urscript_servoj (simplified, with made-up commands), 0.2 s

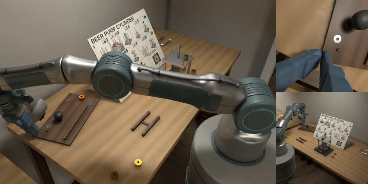R joints -37 72 30 -7 89 -77, 633 412 29, -8 -22 -97, -90 -40 16, 4. Torso joints 125. Base. Camera -65 611 695, 52 -58 -62, -75 -66 0
servoj([-0.6438, 1.2624, 0.5275, -0.1306, 1.5457, -1.3436])
rq_move(244)
set_torso([0.125])
set_base([0.000, 0.000, 0.0000])

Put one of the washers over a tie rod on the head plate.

servoj([-0.6289, 1.2229, 0.5821, -0.0631, 1.5074, -1.1760])
rq_move(215)
set_base([0.000, 0.000, 0.0001])
